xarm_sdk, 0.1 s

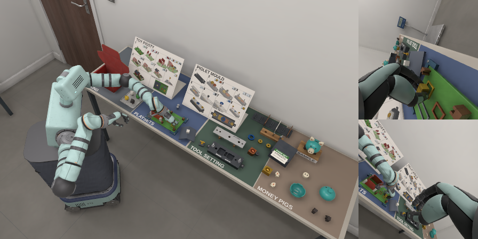R 401 -204 332, 42 5 -91, 77 51 38, 13, tips 12 26 105, 18 52 105, 3 53 105. L 684 -26 32, 31 21 -93, -65 76 -5, 13, tips 13 -26 104, 17 -52 105, 3 -51 106. Base. Camera 522 -1036 1420, 12 59 -80, 99 -17 2
right.set_servo_cartesian([400.7, -203.8, 331.9, 157.1, 10.1, 119.1])
right.set_gripper_position(142)
right.move_thumb(12.5, 26.4, 104.6)
right.move_index(18.2, 52.4, 105.2)
right.move_middle(3.0, 52.5, 105.3)
left.set_servo_cartesian([683.7, -25.5, 32.0, -176.9, 21.9, -138.4])
left.set_gripper_position(135)
left.move_thumb(12.6, -26.3, 104.0)
left.move_index(17.3, -52.1, 104.8)
left.move_middle(3.2, -51.2, 105.6)
base.move(0.0, 0.0, 0.0)

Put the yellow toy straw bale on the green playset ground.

right.set_servo_cartesian([400.8, -203.7, 331.9, 157.1, 10.2, 119.1])
right.set_gripper_position(149)
right.move_thumb(12.5, 25.9, 104.6)
right.move_index(18.2, 52.6, 105.2)
right.move_middle(3.0, 53.0, 105.4)
left.set_servo_cartesian([684.6, -26.5, 30.6, -180.0, 19.7, -140.7])
left.set_gripper_position(0)
left.move_thumb(13.9, -42.5, 98.6)
left.move_index(17.2, -43.1, 101.6)
left.move_middle(3.4, -44.9, 103.1)
base.move(-0.1, 0.1, 0.0)
